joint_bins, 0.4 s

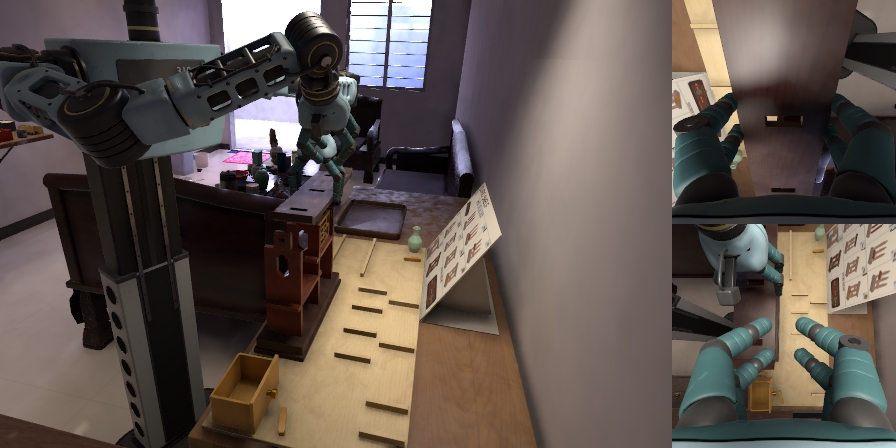R joints 79 3 -57 66 96 -94 37, 474 105 458, -26 53 -81, 90 43 -1, 22, tips 19 -19 131, 19 19 131, -19 19 131, -19 -19 131. L joints 76 64 -78 132 -95 94 -88, 358 202 330, 1 1 -100, -91 -41 -1, 83, tips 19 50 132, 19 -50 132, -19 -50 132, -19 50 132. Torso joints 915. Base. Camera 945 -482 628, -56 73 -39, 78 62 3

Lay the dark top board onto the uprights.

128 128 128 129 128 128 130 50 128 128 128 128 128 128 128 128 128 128 128 128 128 114 116 127 119 122 141 155 128 128 128 128 128 128 128 128 128 128 128 128 128 128 128 128
